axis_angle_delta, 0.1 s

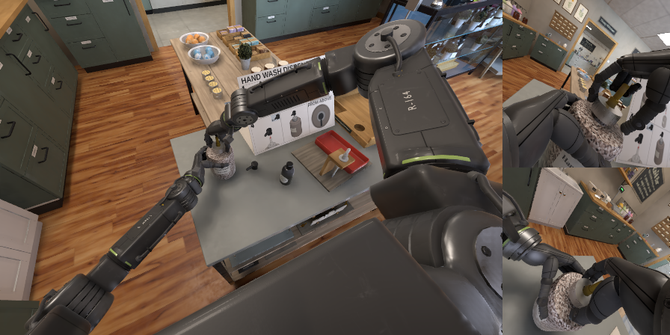R 558 -116 1002, -1 -1 -100, 78 63 -2, 48, tips 12 9 105, 20 70 105, 5 69 105, -9 34 54, -18 33 48. L 561 -108 957, 20 -94 -26, -98 -21 0, 81, tips 13 13 101, 17 -89 103, 3 -90 104, -11 -88 103, -24 -87 87. Base. Head -25 54. Camera 121 -31 1481, 53 -25 -81, -42 -91 0

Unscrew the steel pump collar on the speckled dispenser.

right position: 0.3 0.0 0.2; rotation: 0.01 -0.02 -1.00 31.0; gripper: 4.8; thumb: 0.0 0.0 0.0; index: 0.0 0.1 0.0; middle: 0.0 0.0 0.0; ring: 0.0 0.0 0.1; little: 0.0 0.0 0.0
left position: 0.0 0.0 0.0; rotation: 0.14 0.99 -0.03 0.2; gripper: 7.6; thumb: 0.1 -0.5 0.1; index: 0.0 0.7 0.2; middle: 0.0 0.3 0.0; ring: 0.0 0.3 0.1; little: 0.0 -0.1 0.0
base: 0.0 0.0 0.0
